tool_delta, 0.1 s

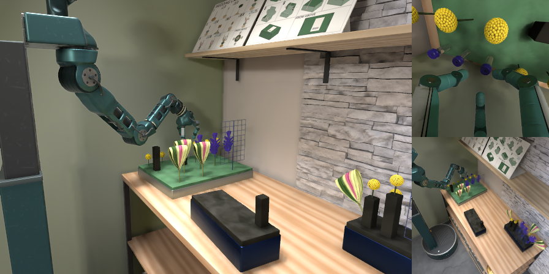R -96 322 1481, 8 94 33, -96 17 -24, 50, tips 0 -33 152, 29 17 153, -29 16 152. Base. Camera 489, 0 21 98, 100 -1 0

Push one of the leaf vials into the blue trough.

R501501502500500500501i500500500m500500500 B500500500
